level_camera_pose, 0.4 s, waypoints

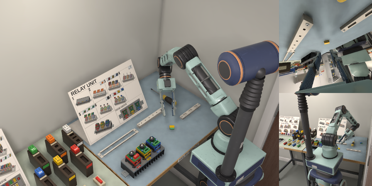R 205 1301 1356, 10 57 -82, 99 1 13, 38. Base. Camera 1382, 2 65 76, 100 -4 0
R551825589510557418599501513038 B500500500

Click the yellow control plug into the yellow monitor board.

R554831590508558419600500509038
